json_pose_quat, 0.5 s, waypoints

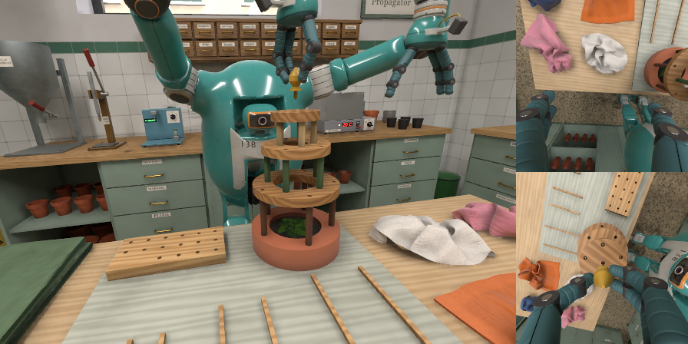R 406 21 1196, -1 0 -100, -94 -35 1, 20, tips 0 -19 146, 12 18 146, -12 18 147. L 370 337 1157, 0 0 -100, 0 -100 0, 126, tips 0 75 145, 12 -74 147, -12 -74 147. Base. Camera 900 -151 1160, -94 17 -30, 19 98 -4
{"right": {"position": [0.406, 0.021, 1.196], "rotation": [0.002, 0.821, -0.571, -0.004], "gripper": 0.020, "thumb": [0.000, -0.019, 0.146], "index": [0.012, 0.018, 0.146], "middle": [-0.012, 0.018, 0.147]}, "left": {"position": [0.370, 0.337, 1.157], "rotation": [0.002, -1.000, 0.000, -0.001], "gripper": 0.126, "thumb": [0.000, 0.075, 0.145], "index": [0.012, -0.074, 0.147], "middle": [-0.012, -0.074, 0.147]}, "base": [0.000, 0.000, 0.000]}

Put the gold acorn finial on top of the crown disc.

{"right": {"position": [0.406, 0.020, 1.192], "rotation": [0.000, 0.821, -0.571, -0.004], "gripper": 0.005, "thumb": [0.000, -0.013, 0.143], "index": [0.012, 0.014, 0.146], "middle": [-0.012, 0.013, 0.145]}}
